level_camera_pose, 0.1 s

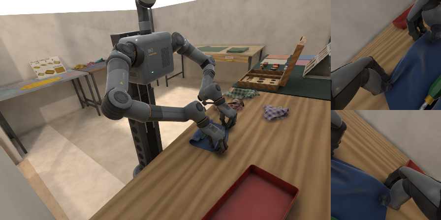R 189 563 619, 1 100 1, 80 -1 -60, 21, tips 17 28 122, 25 64 124, 6 67 124, -14 63 121. L 289 561 777, 0 100 -2, -68 2 73, 0, tips 16 -35 124, 24 -49 125, 6 -49 125, -13 -47 121. Base. Camera 1379, -5 47 88, 99 11 0
R547641405501600501580499440021t500500500i500500500m500500500r500500500 L572640444500600498432502573000t500500500i500500500m500500500r500500500 B500500500

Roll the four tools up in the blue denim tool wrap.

R547642405501600501580500440014t500504499i500498500m500498500r500499500 L573641444500600498431502573000t501487496i499507498m500502499r499499500
